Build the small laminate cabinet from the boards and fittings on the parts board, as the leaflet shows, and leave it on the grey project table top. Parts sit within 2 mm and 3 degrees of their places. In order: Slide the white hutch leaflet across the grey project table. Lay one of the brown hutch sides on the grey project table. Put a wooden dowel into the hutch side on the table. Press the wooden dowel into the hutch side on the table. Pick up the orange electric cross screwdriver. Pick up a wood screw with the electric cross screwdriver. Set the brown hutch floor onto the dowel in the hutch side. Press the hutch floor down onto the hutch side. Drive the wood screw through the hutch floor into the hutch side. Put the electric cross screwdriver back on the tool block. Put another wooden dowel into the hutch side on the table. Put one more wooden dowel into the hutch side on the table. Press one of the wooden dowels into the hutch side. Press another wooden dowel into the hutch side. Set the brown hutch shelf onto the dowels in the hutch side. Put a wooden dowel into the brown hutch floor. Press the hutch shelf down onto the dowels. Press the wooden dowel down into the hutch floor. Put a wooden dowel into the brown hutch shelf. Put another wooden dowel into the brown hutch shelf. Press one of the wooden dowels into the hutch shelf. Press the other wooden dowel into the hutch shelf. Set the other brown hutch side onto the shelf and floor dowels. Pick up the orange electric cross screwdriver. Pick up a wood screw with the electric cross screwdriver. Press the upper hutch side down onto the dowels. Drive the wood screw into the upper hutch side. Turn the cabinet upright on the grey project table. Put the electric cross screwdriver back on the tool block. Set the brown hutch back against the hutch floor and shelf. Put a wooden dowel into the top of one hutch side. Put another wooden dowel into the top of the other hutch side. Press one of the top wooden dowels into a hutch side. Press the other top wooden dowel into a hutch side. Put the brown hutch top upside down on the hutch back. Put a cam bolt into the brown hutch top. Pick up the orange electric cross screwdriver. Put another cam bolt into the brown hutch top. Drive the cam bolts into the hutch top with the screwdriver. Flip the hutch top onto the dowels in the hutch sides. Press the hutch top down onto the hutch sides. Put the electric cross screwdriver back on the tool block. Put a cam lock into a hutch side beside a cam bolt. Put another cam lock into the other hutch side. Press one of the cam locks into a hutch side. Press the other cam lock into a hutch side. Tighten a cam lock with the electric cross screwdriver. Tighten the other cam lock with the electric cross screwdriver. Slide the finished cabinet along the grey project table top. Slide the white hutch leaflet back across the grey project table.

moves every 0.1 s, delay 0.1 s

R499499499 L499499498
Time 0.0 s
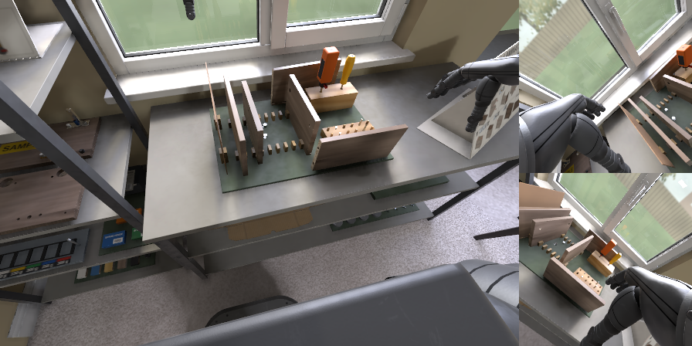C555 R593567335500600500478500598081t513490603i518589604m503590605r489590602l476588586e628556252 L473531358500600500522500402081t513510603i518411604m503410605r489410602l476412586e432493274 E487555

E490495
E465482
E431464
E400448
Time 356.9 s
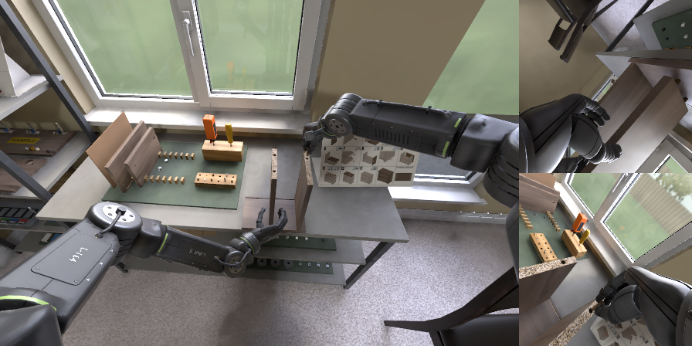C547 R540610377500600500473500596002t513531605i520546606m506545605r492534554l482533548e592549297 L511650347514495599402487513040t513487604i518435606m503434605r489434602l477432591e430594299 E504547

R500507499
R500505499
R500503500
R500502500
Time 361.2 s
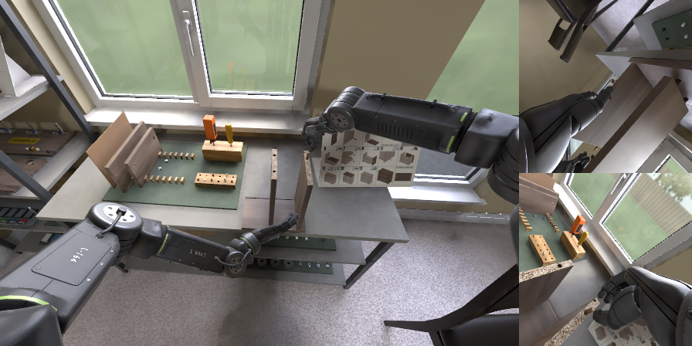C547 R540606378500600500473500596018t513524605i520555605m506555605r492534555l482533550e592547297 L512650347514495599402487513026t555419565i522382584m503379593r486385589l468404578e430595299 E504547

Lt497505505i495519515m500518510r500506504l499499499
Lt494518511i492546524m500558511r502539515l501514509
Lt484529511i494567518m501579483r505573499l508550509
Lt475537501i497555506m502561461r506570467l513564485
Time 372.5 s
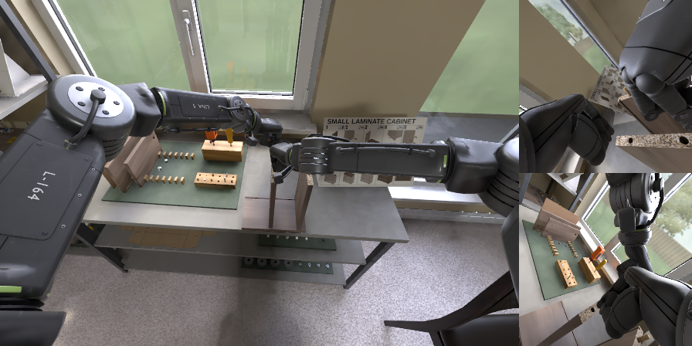C548 R513611357491598519458479588000t518537568i515539604m505536563r492534556l481533550e593554296 L514611382518598510416520450000t518463568i515460604m505464563r492466555l481468550e443543314 E504547

hold
L500501499
R499502499
hold
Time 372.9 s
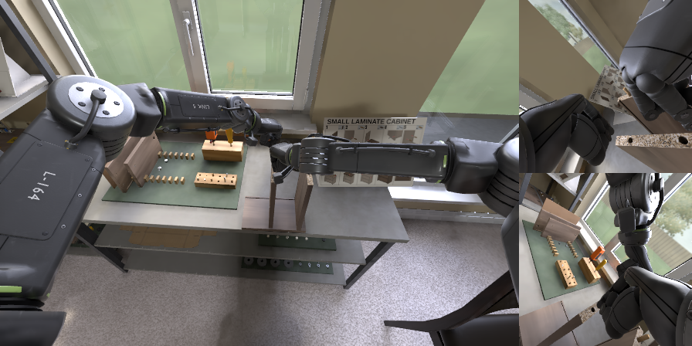C547 R513611357491598519458479588000t518537568i515539604m505536563r492534556l481533550e593554296 L514611382518598510416520450000t518463568i515460604m505464563r492466555l481468550e443543314 E504547

hold
R500500499
hold
hold
R517498513500503500500
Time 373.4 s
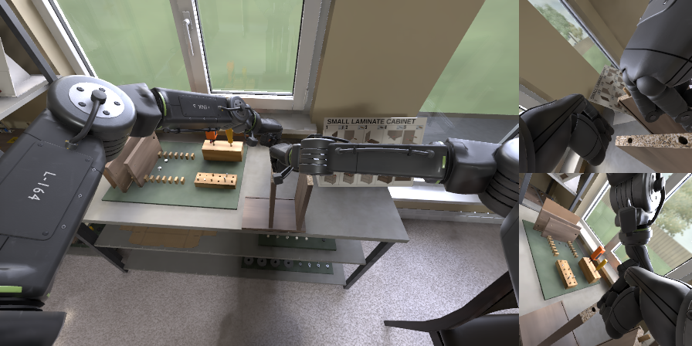C547 R513611357491598519458479588000t518537568i515539604m505536563r492534556l481533550e593554296 L514611382518598510416520450000t518463568i515460604m505464563r492466555l481468550e443543314 E504547

R535496526500506500500
R549494537500509500500e512492493
R552493539500509500500e510492494
R549493536500509500500e506492496 Le502504501
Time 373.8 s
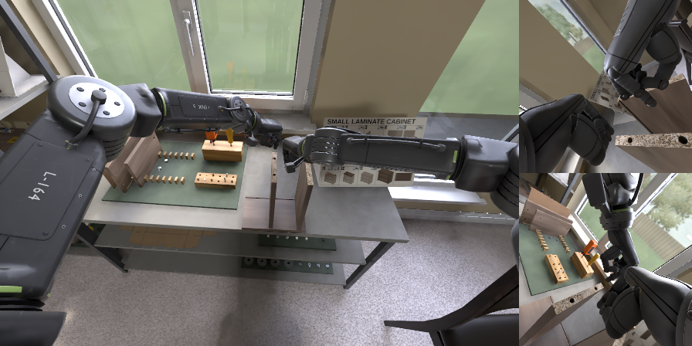C547 R524611366492598519464480591000t518537568i515539604m505536563r492534556l481533550e596553295 L514611382518598510416520450000t518463568i515460604m505464563r492466555l481468550e443543314 E504547

R542494531500508500500e503495498
R532496523500506500500e501496499
R522496516501505499500
R512497509
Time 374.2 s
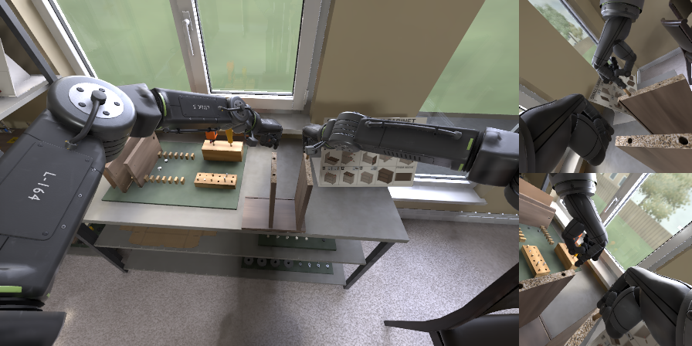C547 R537609376494598519471480594000t518537568i515539604m505536563r492534556l481533550e598550293 L514611382518598510416520450000t518463568i515460604m505464563r492466555l481468550e443543314 E504547

R506498504
R502500501
R501500500500500500500
R500500499
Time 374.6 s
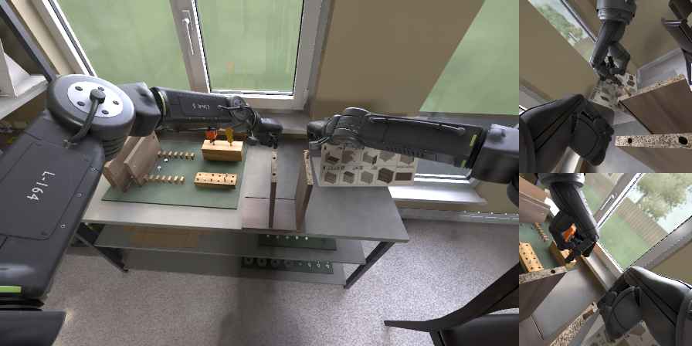C547 R540608378495598520473480594000t518537568i515539604m505536563r492534556l481533550e598550293 L514611382518598510416520450000t518463568i515460604m505464563r492466555l481468550e443543314 E504547

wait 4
R499498498
hold
hold
hold
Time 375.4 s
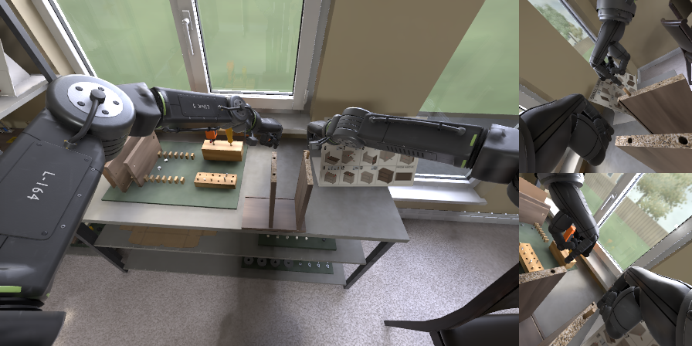C547 R540608378495598519473480594000t518537568i515539604m505536563r492534556l481533550e598550293 L514611382518598510416520450000t518463568i515460604m505464563r492466555l481468550e443543314 E504547

hold
R500503498
R500507498
R500511498
R500512498
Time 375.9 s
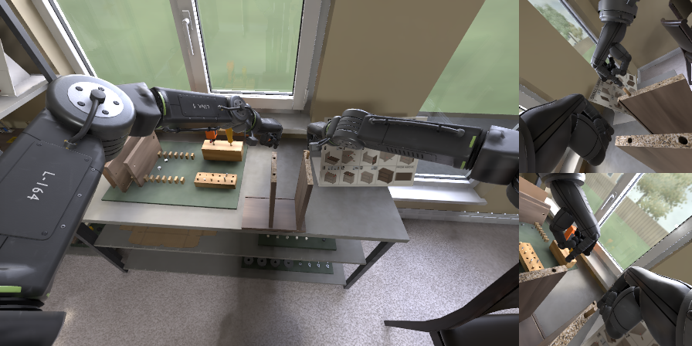C547 R540609378495598519473480594000t518537568i515539604m505536563r492534556l481533550e598550293 L514611382518598510416520450000t518463568i515460604m505464563r492466555l481468550e443543314 E504547

R500511499
R499511499
R499512498
R499515498
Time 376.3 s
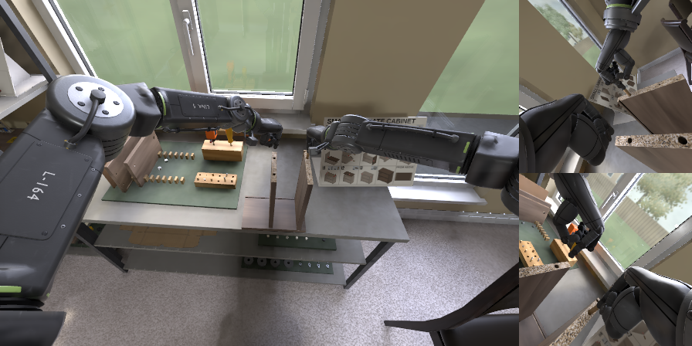C547 R540612378495598520473479594000t518537568i515539604m505536563r492534556l481533550e598552294 L514611382518598510416520450000t518463568i515460604m505464563r492466555l481468550e443543314 E504547

R500516499i500502501
R500518499
R500520499
R500522499
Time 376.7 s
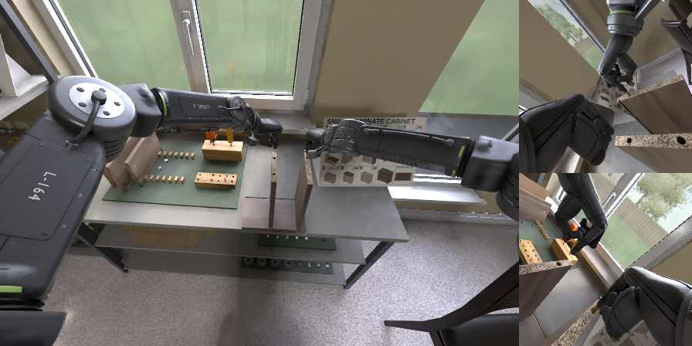C547 R540614379494598521473479594000t518537568i515540605m505536563r492534556l481533550e598554295 L514611383518598510416521450000t518463568i515460604m505464563r492466555l481468550e443543315 E504547

R500525499
R500526499
R501525499
Ri499502501
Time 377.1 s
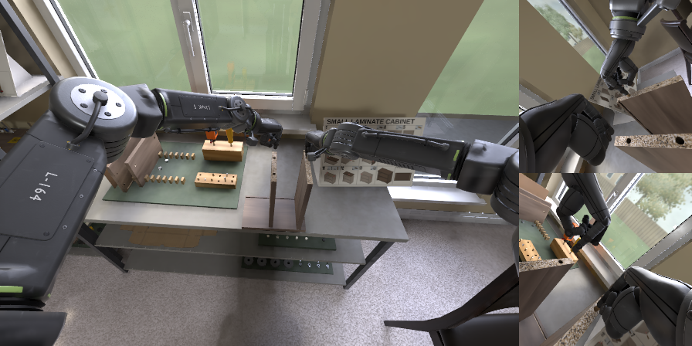C547 R540616380494598521473478594000t518537568i515540604m505536563r492534556l481533550e597556296 L514611383518598511416521450000t518463568i515460604m505464563r492466555l481468550e444544316 E504547

hold
R501522499
hold
Ri499503501
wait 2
R501508499e499497500
R501495499i499503501
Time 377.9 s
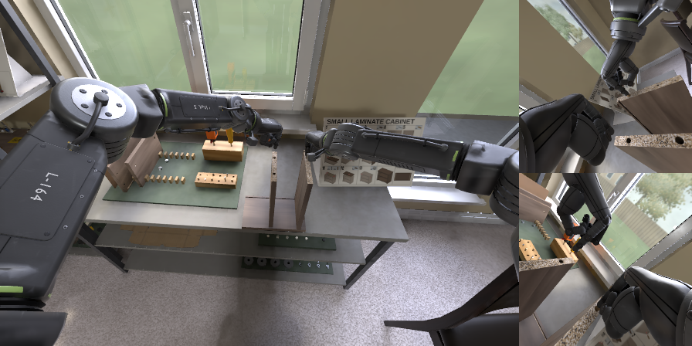C547 R540616380494597521473478594000t518537568i514540604m505536563r492534556l481533550e597557296 L514611383518598511416521450000t518463568i515460604m505464563r492466555l481468550e444544316 E504547

R501485500
R500477499
R499474497
R499479495i500499500
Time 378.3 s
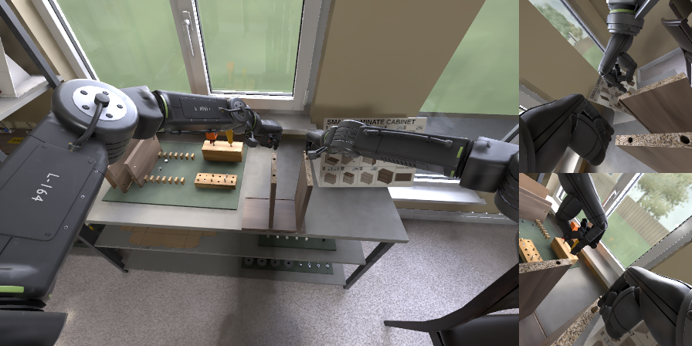C548 R540614378495598519473480594000t518537568i514542605m505536563r492534556l481533550e597554293 L514612382518598510416520450000t518463568i515460604m505464563r492466555l481468550e443544313 E504547

R499487496i500498499
R499494499
hold
Ri500499500
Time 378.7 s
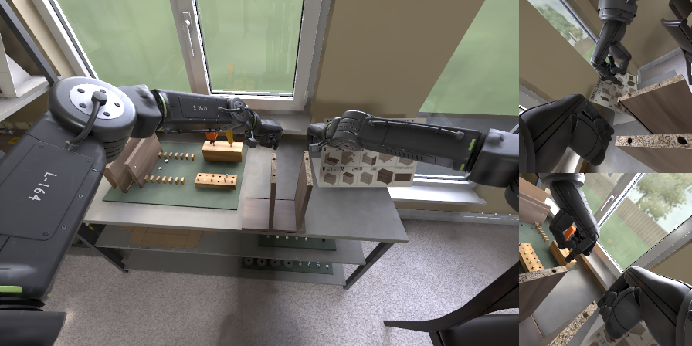C547 R540609378495598520473480594000t518537568i514540604m505536563r492534556l481533550e598551293 L514612382518598510416521450000t518463568i515460604m505464563r492466555l481468550e443544314 E504547

Ri500498500
Ri500499500
hold
R500499498i500501500
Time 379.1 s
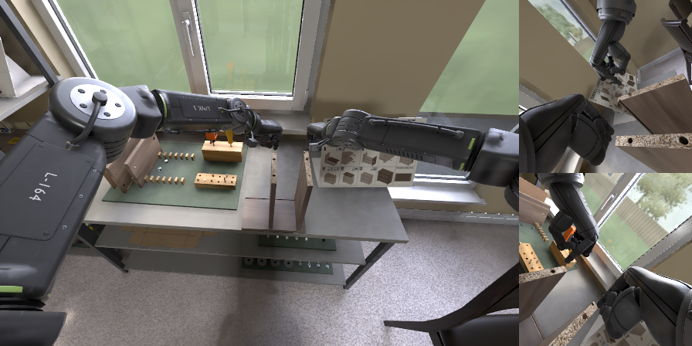C548 R540609378495598519473480594000t518537568i515539604m505536563r492534556l481533550e598551293 L514612382518598510416520450000t518463568i515460604m505464563r492466555l481468550e443544314 E504547

Lt500500502i499497501
Lt499501515i499485504m499499510
Lt497516532i501468504m499489528
Ri500501500 Lt496536533i503461500m499465539l501500500
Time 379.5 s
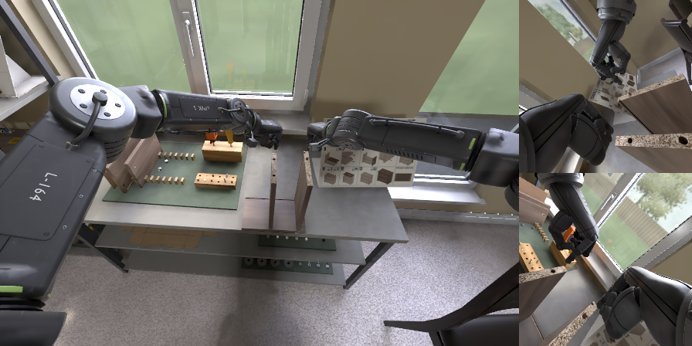C547 R540609378495598519473480594000t518537568i515538604m505536563r492534556l481533550e598551293 L514612382518598510416520450000t518463572i514456606m505464565r492466555l481468550e443544314 E504547

Lt496544519i505466496m501453529
Ri499503501 Li505478496m501459513
Lt499516499i503488497m501477502
Lt500506499
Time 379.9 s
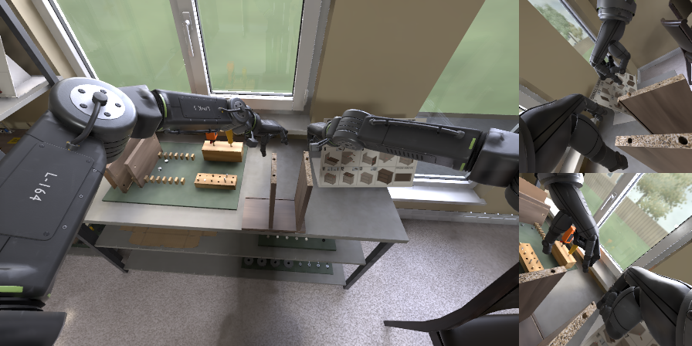C547 R540609378495598519473480594000t518536568i515538604m505536563r492534556l481533550e598551293 L514612382518598510416520450074t513505604i519417606m505419606r492466555l482468550e443544314 E504547

hold
Rt500501502i500503501
Rt499499515i499515504m500501510
Rt497484532i501532504m499511528l501500500
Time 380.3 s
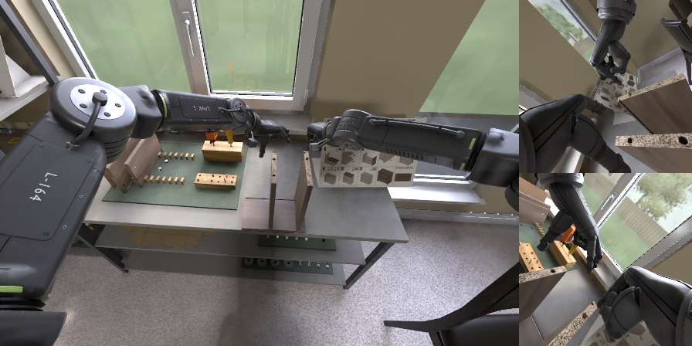C547 R540609378495598519473480594000t518537568i515540604m505536563r492534556l481533550e598551293 L514612382518598510416520450081t513510603i520411604m505410606r492466555l482468550e443544314 E504547

Rt496464533i502541500m499535539
Rt496456519i505534496m500547529
Ri505519496m501541513
Rt499484499m501523502
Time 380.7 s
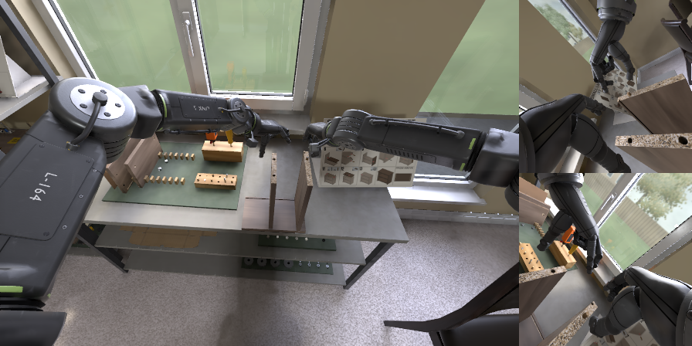C547 R540609378495598519473480594056t513506605i516581607m504567603r492534556l482533550e598551293 L514612382518598510416520450081t513510603i520411604m505410606r492466555l482468550e443544314 E504547

Rt500494499m501509500
hold
hold
R501498505496500499500t500506501i500495500m500494500 Lt500495501i500505501m500506500
R503496511493500498500t500511501i500489500m500489500 Lt500489501i500511501m500511500
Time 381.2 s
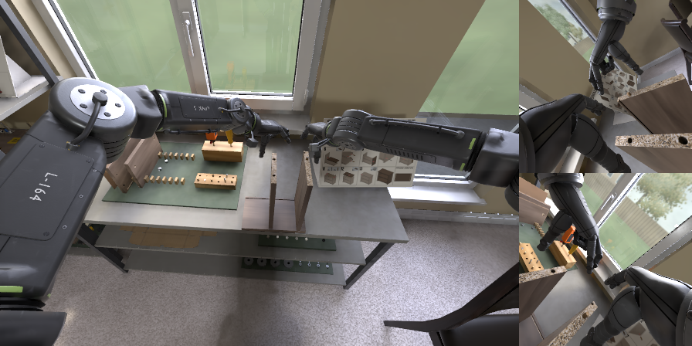C547 R540609378495598519473480594081t513490603i520587605m505590605r492534556l482533550e598551293 L514612382518598510416520450081t513510603i520411604m505410606r492466555l482468550e443544314 E504547

R504494514492500498500t500515501i500490500m500489500 Lt500488501i500512501m500511500
R503494511494500498500t500512500m500489500 Lt500488500i500511500m500511500
R501496506496500499500t500512500i500493499m500488500 Lt500489500i500511500m500512500
R500497502498500499500t500513500i500490500m500488500 Lt500488500i500511500m500512500
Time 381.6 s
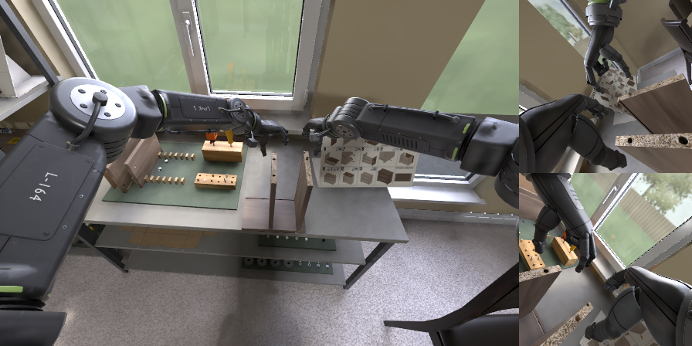C547 R542608382496599512473488595059t513504605i520575606m505577605r492534556l482533550e594549295 L514612382518598510416520450061t513497605i520424606m505423606r492466555l482468550e443544314 E504547

R500498500t500513500i500489500m500488500 Lt500487500i500511500m500512500
Rt500511500i500488500m500488500 Lt500489500i500512500m500512500
Rt500499500i500497500m500498500 Lt500491500i500506500m500506500
Rt500504499i500496499m500497499r500500499l501500499 Lt500497500i500505500m500506500
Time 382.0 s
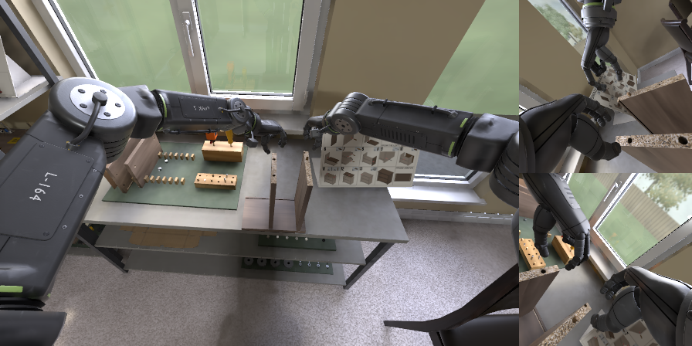C547 R542607383497599510473490596030t513519605i520562606m505561606r492534556l482533550e593549296 L514612382518598510416520450031t513483605i520439606m505439606r492466555l482468550e443544314 E504547

Rt500501500i500497500m500497500r499500500l501500500 Lt500497500
Rt500501500i500499500m500498500r499500500 Lt501489497i499508498m500507498r500500499l500500499
Rt500505499i500497500m500497499r500500499l500500499 Lt500498500i500501500m500501500r500500501l500499500
Rt500501500i500499500m500499500r501500500l500500501 Lm500499500r500500501
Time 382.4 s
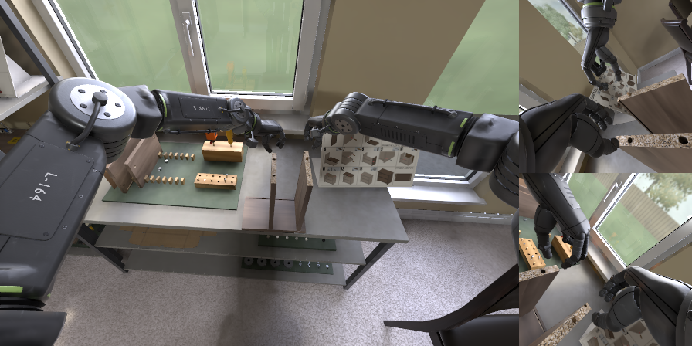C547 R542607383497599510473490596025t513521605i520559605m505558605r491534555l482533550e593549296 L514612382518598510416520450018t513476604i520445605m505445605r492466555l482468550e443544314 E504547

Rt500504499i500498499m500498499l501500500
Rt500500501i500498500m500499500r500500501l500500501 L499499498
Rt500502500r499500500 Ll500501500
Rt500506499i500497500m500498500r500500498l500500498
Rt500499500i501500500m500500501r500501500l501500500
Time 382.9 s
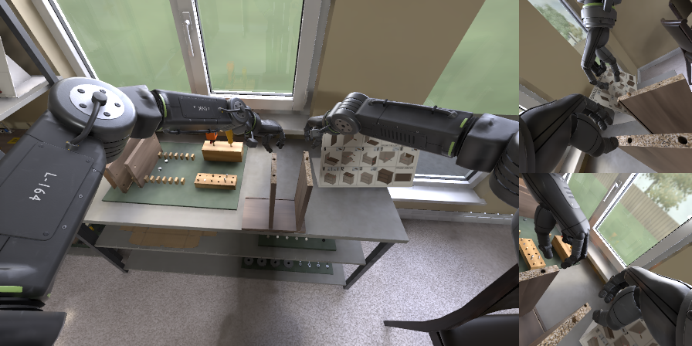C547 R542607383497599510473490596019t513524604i520556605m505556605r491534555l482533550e593549296 L514612382518598510416520450019t513476605i520444606m505445605r492466556l482467550e443544314 E504547

Rr500500501l500500501
Ri500501500r500500501l500500501
B500503500
B502510500
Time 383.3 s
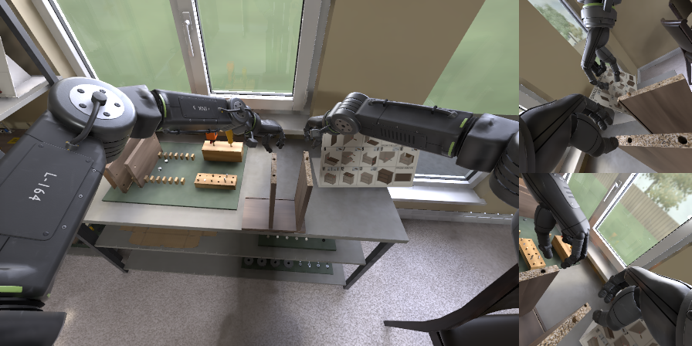C547 R542607383497599510473490596020t513523604i520556605m505556606r492534556l482533550e593549296 L514612382518598510416520450019t513477605i520444606m505444605r492466556l482468550e443544314 E504547

B504522500
L496499499 B506534500
B507545500
B509553500
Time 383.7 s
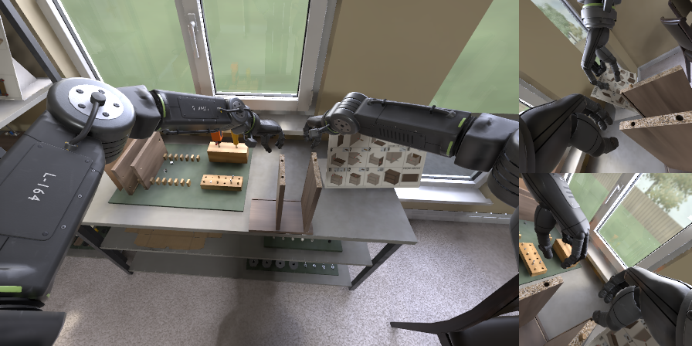C547 R541608383497599510473490596020t513523604i520556605m505556606r492534556l482533550e593549296 L512612382517598510416520450019t513477605i520444606m505444605r492466556l482468550e443544314 E504547

B510560500
B511564500
B511566499
B511565500
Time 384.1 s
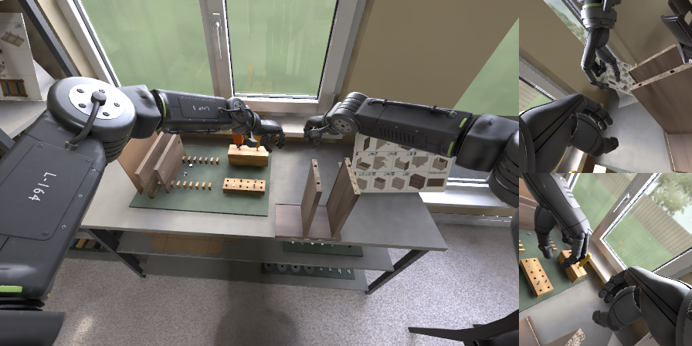C547 R542607383497599510473490596020t513523604i520556605m505556606r492534556l482533550e596549296 L513612382518598510416520450019t513477605i520444606m505444605r492466556l482468550e446544313 E504547

B511562500
B510558500
B509551500
B507542500
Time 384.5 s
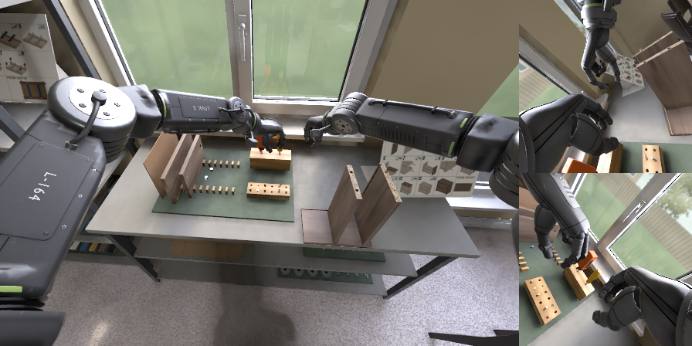C548 R542607382498600510473490596020t513523604i520556605m505556606r492534556l482533550e597549295 L514612382518598510416521450019t513477605i520444606m505444605r492466556l482468550e447544313 E504547

B505531500
B503519500
hold
hold
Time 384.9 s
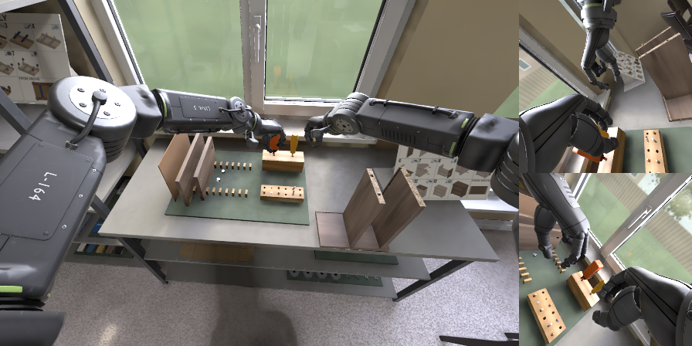C548 R543607382498600510473490596020t513523604i520556605m505556606r492534556l482533550e596549295 L515612382518598510416521450019t513477605i520444606m505444605r492466556l482468550e445543313 E504547

hold
hold
hold
hold
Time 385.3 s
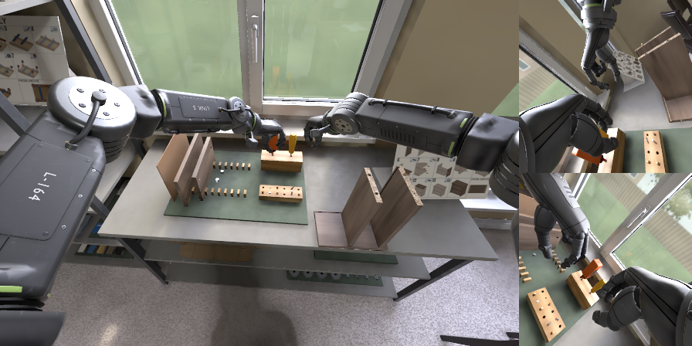C547 R542607383497599510473490596020t513523604i520556605m505556606r492534556l482533550e592549296 L513612382517598510416520450019t513477605i520444606m505444605r492466556l482468550e442544314 E504547

R498501499 L498501498
R500505498e498508501 L500505498e502510501
R501512498e498515501 L501512498e502517500
R500520498e498523501 L500520498e502525500
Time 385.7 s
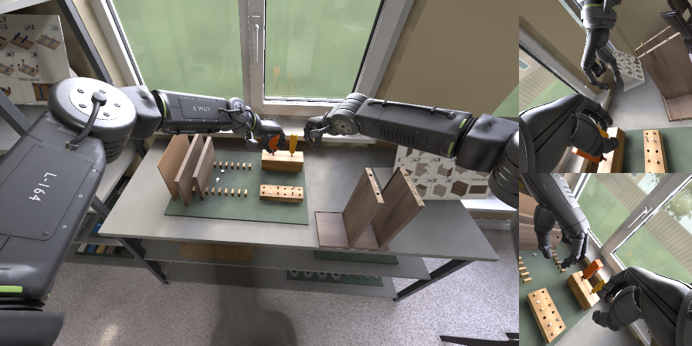C547 R542608383497599510473490596020t513523604i520556605m505556606r492534556l482533550e593548296 L514612382518598510416520450019t513477605i520444606m505444605r492466556l482468550e443543314 E504547

R500527499e498530501 L500527499e502531500
R499533499e497533502 L499533499e502536501
R499534499e497533502 L499533499e503536501
R499533498e497532502 L499533498e502535501
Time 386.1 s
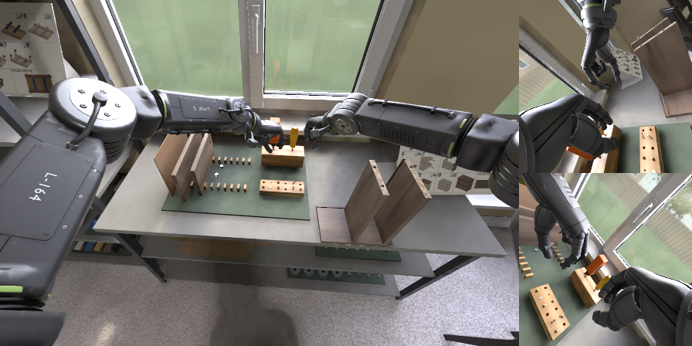C547 R542608383497599510473490596020t513523604i520556605m505556606r492534556l482533550e593548296 L514613382518598510416520450019t513477605i520444606m505444605r492466556l482468550e443543314 E504547

R500528498e498529501 L500528498e502531500
R500526498e498529501 L500526498e502530500
R500527498e498530501 L500527498e502531500
R499529498e498531501 L499529499e502533500
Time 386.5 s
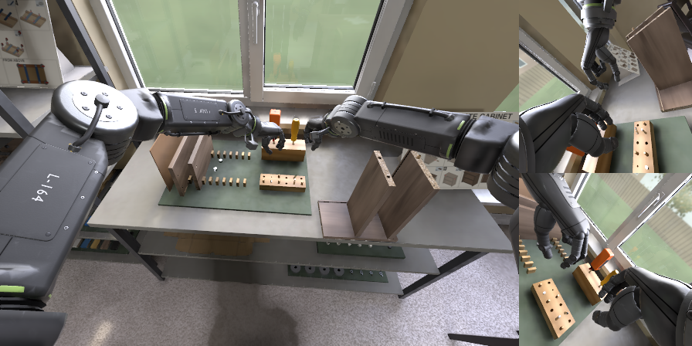C547 R542609383497599510473490596020t513523604i520556605m505556606r492534556l482533550e593548296 L514614382518598510416520450019t513477605i520444606m505444605r492466556l482468550e443544314 E504547

R499530499e498532502 L499529499e502534501
R499526499e498529501 L499526499e502530500
R499526499e498528501 L500525498e501530500
R500527498e498529501 L500527498e502531500
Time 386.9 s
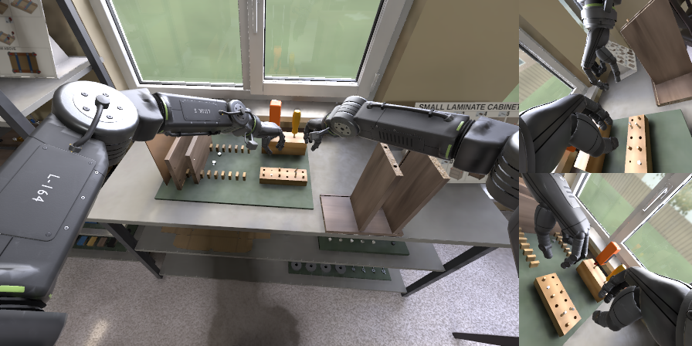C548 R542609383497599510473490596020t513523604i520556605m505556606r492534556l482533550e593549296 L514614382518598510416520450019t513477605i520444606m505444605r492466556l482468550e443544314 E504547

R500527498e498530501 L500527498e502532500
R500523499e499528501 L499523499e501529500
R499516499e498522501 L499516499e501522500
hold
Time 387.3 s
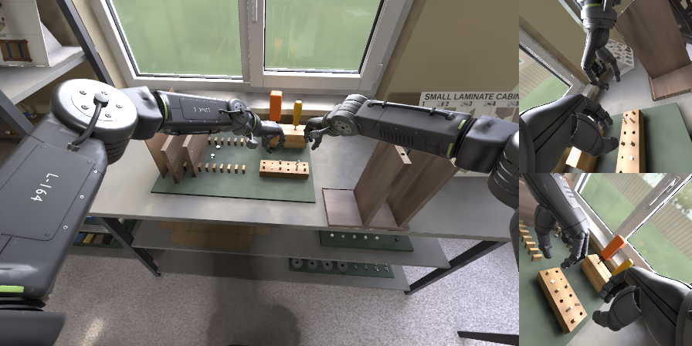C548 R542608383497599510473490596020t513523604i520556605m505556606r492534556l482533550e593548296 L514613382518598510416520450019t513477605i520444606m505444605r492466556l482468550e443543314 E504547

R499503498 L499503498
hold
hold
L500500499
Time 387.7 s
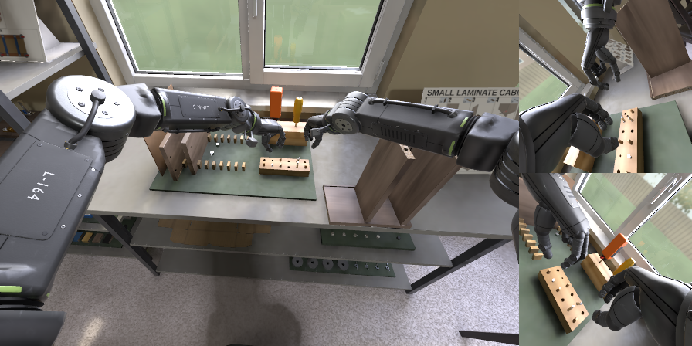C547 R542607383497599510473490596020t513523604i520556605m505556606r492534556l482533550e593548296 L514612382518598510416520450019t513477605i520444606m505444605r492466556l482468550e443543314 E504547

hold
hold
R501521504497500499500 L510492505505498494500
R502543509495500498500 L520485512510497489500
R502562513493500498500 L525479520514494485500
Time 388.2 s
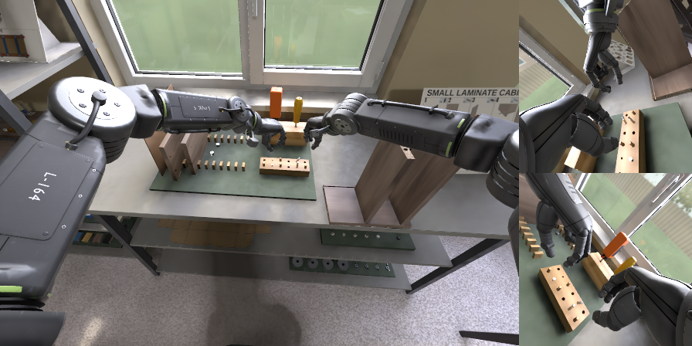C547 R542610384498600508473492596020t513523604i520556605m505556606r492534556l482533550e592549297 L515610383520597513417524450019t513477605i520444606m505444605r492466556l482468550e443544314 E504547

R502564513493500498500 L524478524515492484500
R501547509 L518478526515488485500
L512480526514485487500
L505484526512482490500
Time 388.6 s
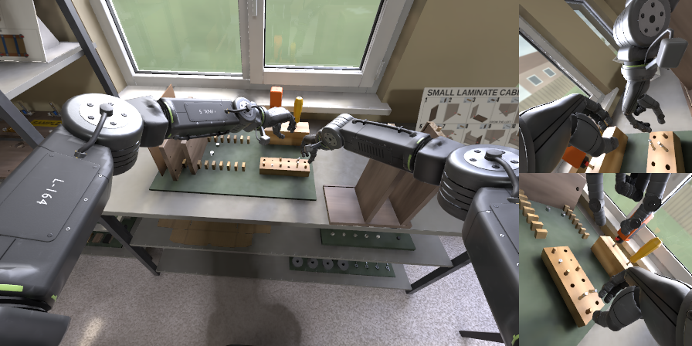C548 R543629387500600500472500596020t513523604i520556605m505556606r492534556l482533550e583561300 L523603391534589530428545448020t513477605i520444606m505444605r492466556l482468550e444549314 E504547

R500501498500500499500 L498490526510480493500
L491497525506478497500
L484504522502477500500
L479512517497478503500
